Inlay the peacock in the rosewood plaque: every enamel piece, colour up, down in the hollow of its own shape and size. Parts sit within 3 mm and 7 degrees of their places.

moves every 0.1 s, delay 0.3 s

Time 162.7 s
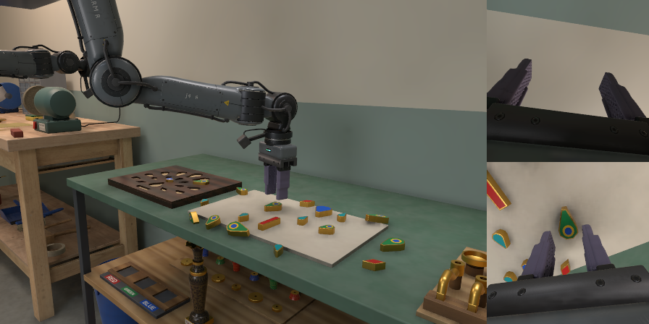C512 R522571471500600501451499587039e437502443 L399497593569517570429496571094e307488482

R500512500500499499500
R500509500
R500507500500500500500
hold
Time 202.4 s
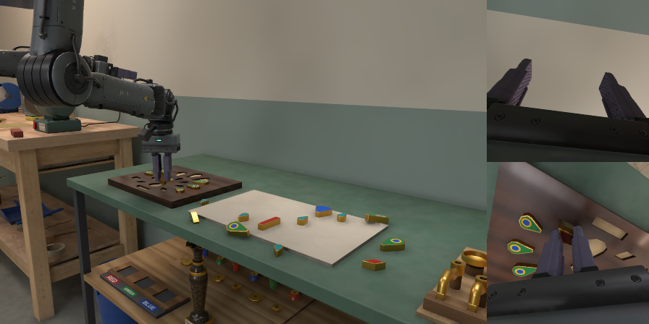C512 R445570504500600500400500508017e418501419 L399497593569517570429496571094e307488482

R501508500
R500508500
R500507500
R500506500
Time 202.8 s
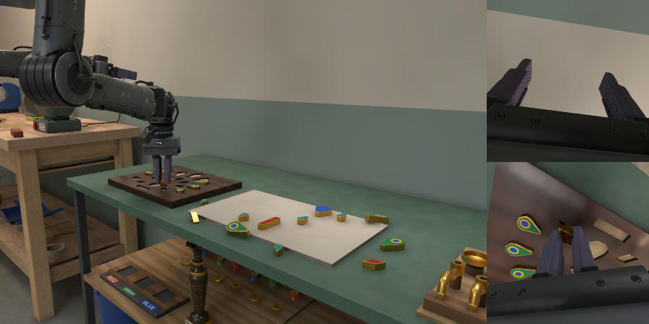C512 R445573504500600500400500507017e419501420 L399497593569517570429496571094e307488482

R500505500
R500504500
hold
hold
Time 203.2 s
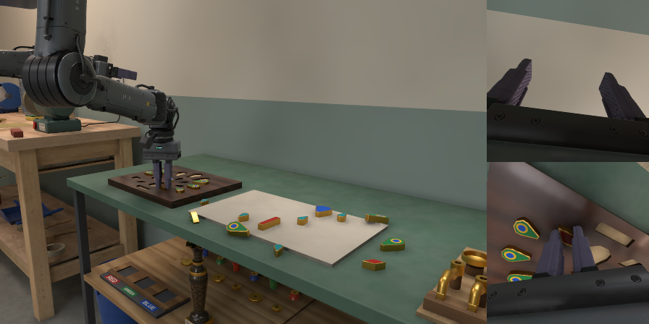C512 R445576504500600500400500507017e420501420 L399497593569517570429496571094e307488482

R500500500
hold
hold
hold
R500500500500500500511
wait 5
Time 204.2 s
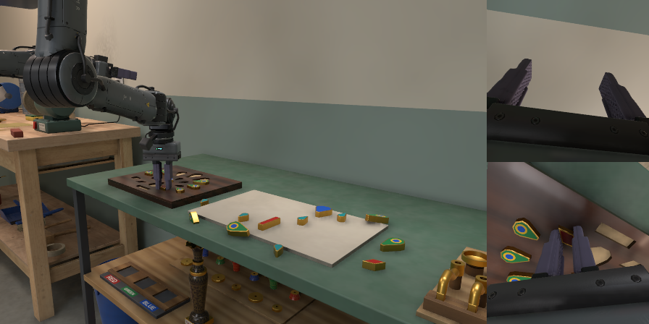C512 R445576504500600500400500507025e420501420 L399497593569517570429496571094e307488482

R500498500
R500493500
R501489500
R504486498500502500500
R512485495500504500500
R525487490500507500500
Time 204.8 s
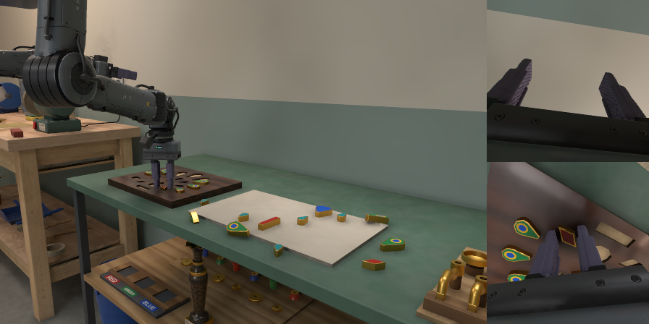C512 R445575504500600500400500507028e420501420 L399497593569517570429496571094e307488482

R535492485500511500500
R540499480499513500500
R540503477499513500500
R537506475500512500500
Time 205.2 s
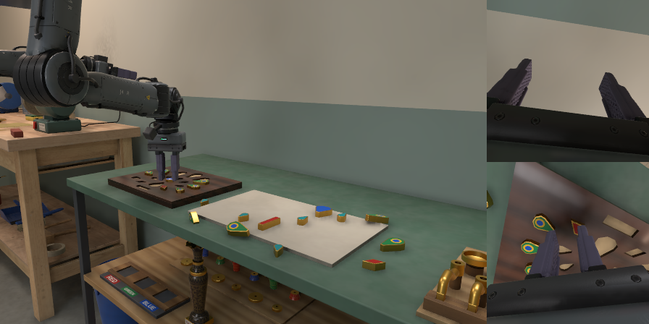C512 R451568502500600501401500514028e415501420 L399497593569517570429496571094e307488482

R531508476500511500500
R524508481500508499500
R516506487500505499500
R509505492499503500500
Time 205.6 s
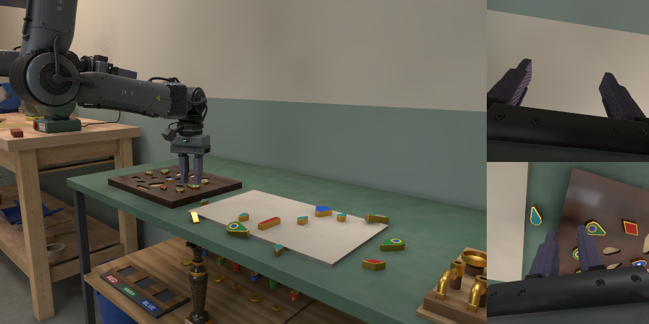C512 R468569491499600500406499533028e410501424 L399497593569517570429496571094e307488482

R504504497500502500500
R501502499
hold
hold
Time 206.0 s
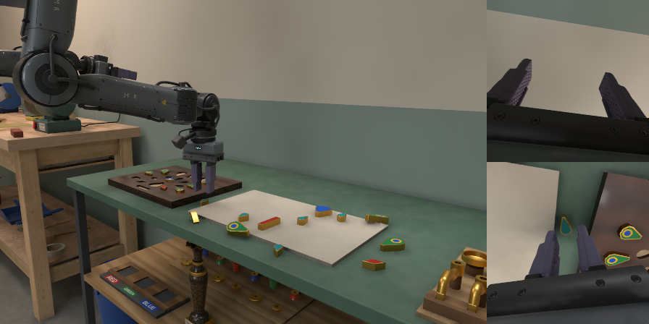C512 R476572485499600500409500541028e410501426 L399497593569517570429496571094e307488482

hold
R500504500499500500500
R500508500
R501511500
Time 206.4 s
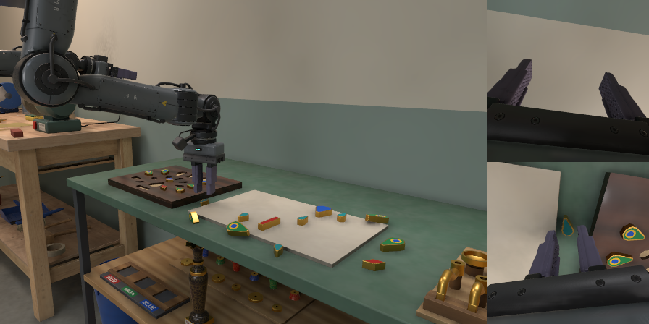C512 R476573485500600500409500542028e410501426 L399497593569517570429496571094e307488482

R501512500500500499500
R500509500
R500506500
R500503501
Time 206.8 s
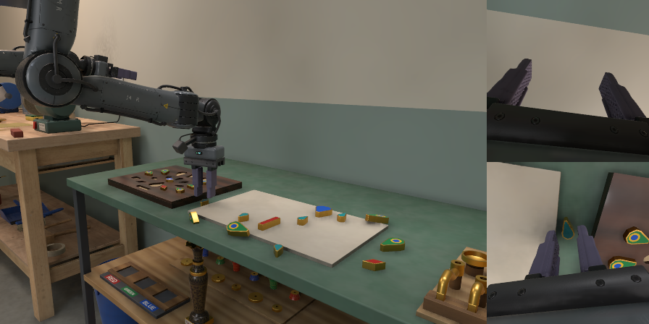C512 R476576485500600499409500542028e412501425 L399497593569517570429496571094e307488482

hold
hold
hold
R500500500500500500472
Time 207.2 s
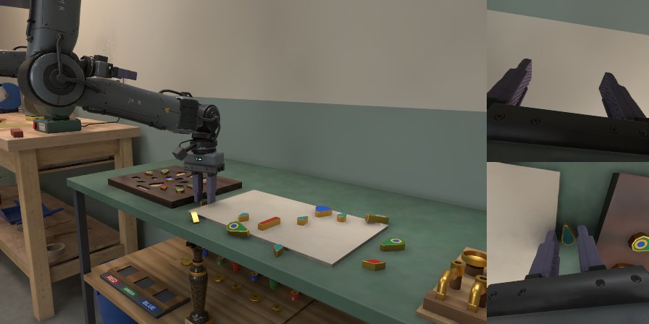C512 R476579485501600499409501542028e414501424 L399497593569517570429496571094e307488482

hold
hold
hold
hold
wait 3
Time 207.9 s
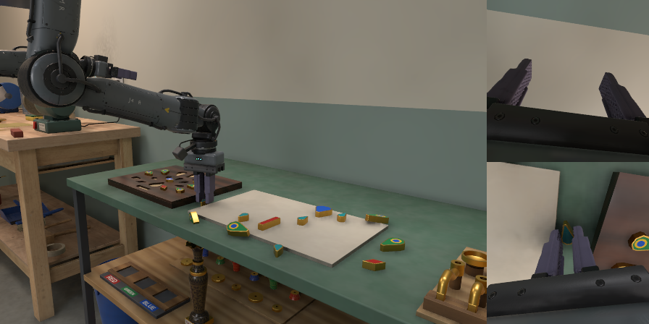C512 R476579485501600499409501542017e414501424 L399497593569517570429496571094e307488482

R500496500
R500489500
R499483502500502500500
R497479506500504500500
R491480516500512500500
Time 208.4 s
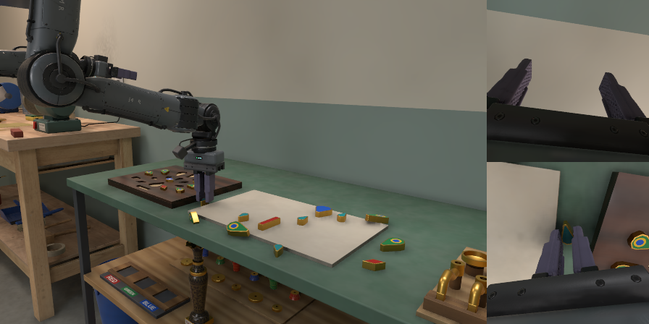C512 R476578485501600499409501542017e413501424 L399497593569517570429496571094e307488482

R484485531500522501500
R479491542500530501500
R477497548500534500500
R476501548500534500500
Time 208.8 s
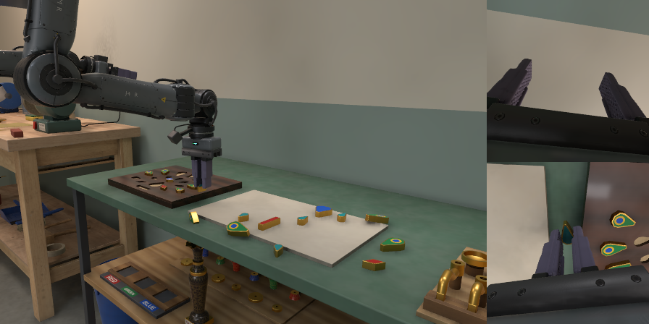C512 R473569490500600499416501555017e411501425 L399497593569517570429496571094e307488482

R477503546501533500500
R480503539501529500500
R485503529500522500500
R490502519500514500500
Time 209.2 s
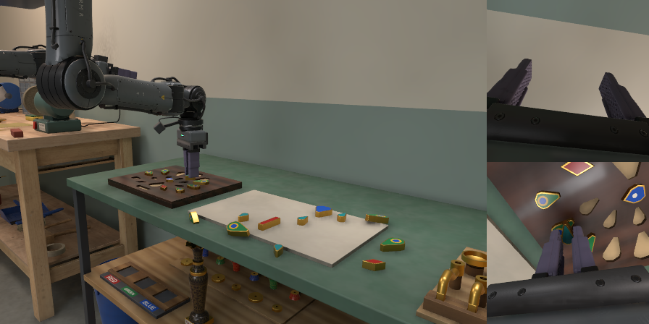C512 R464568511500600499454501589017e419503431 L399497593569517570429496571094e307488482

R495501511501507500500
R498501504501503500500
hold
hold
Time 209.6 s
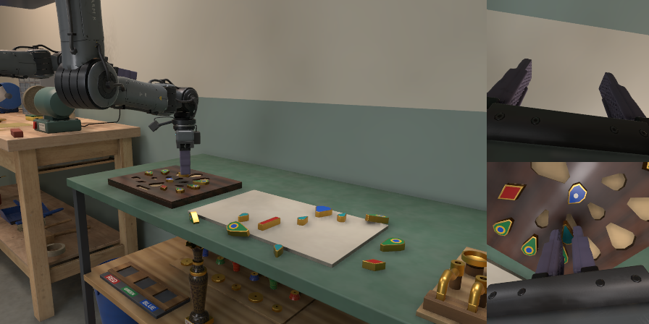C512 R458570523500600500482500598017e423503441 L399497593569517570429496571094e307488482

R500500500
hold
R500501500499500500500
R500504500
R500507500
R500508500
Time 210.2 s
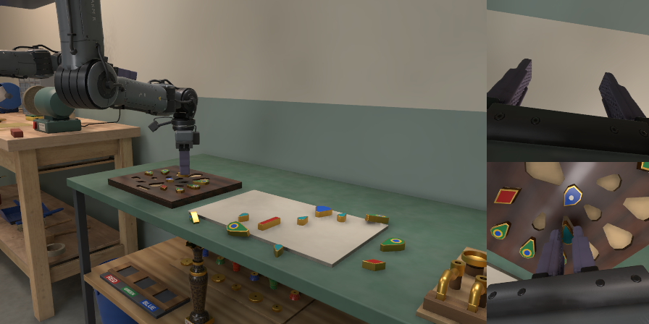C512 R457570523500600500483500599017e423503441 L399497593569517570429496571094e307488482

R500508500
R500507500
R500506500
R500505500
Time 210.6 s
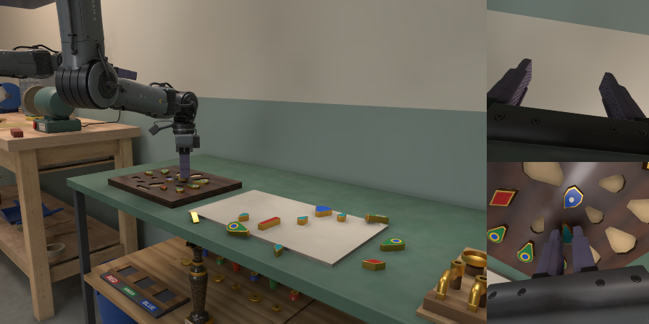C512 R458573523500600499484501599017e423503442 L399497593569517570429496571094e307488482

R500504500
hold
hold
R500500500
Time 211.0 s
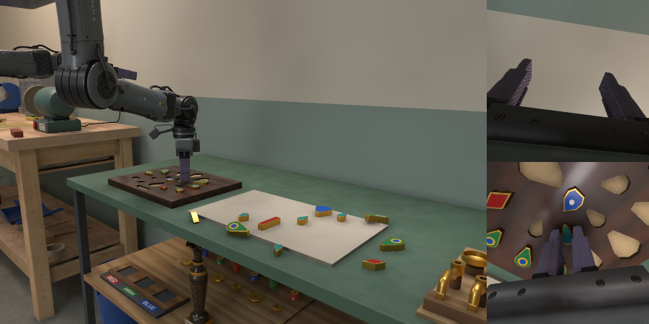C512 R457576523500600499484501599017e422503443 L399497593569517570429496571094e307488482

hold
hold
hold
R500500500500500500511
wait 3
R500498500
R500494500
R502489498
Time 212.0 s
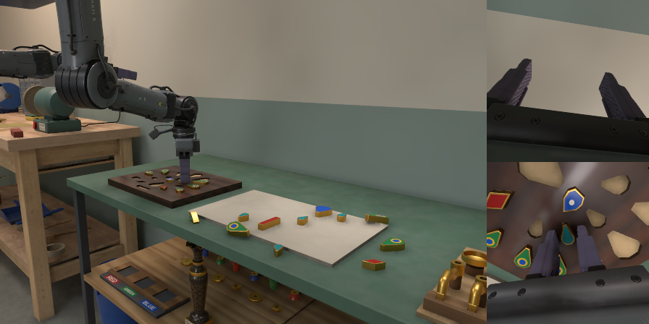C512 R457576523500600499484501599028e422503443 L399497593569517570429496571094e307488482

R505486495500499501500
R512486489500496501500
R524489479500493500500
R533492468500490499500
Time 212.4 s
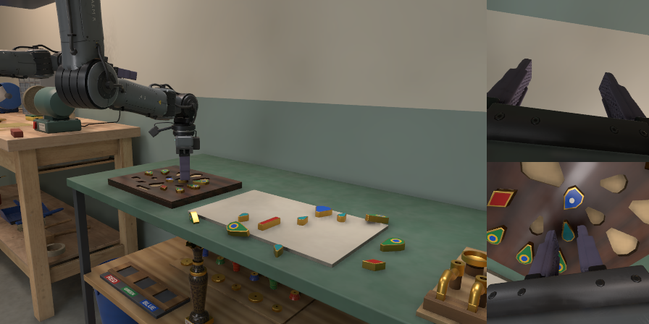C512 R458573523500600499484501599028e422503442 L399497593569517570429496571094e307488482

R538496460500488499500
R538499456500487500500
R537500454500487500500
R535500453500487500500
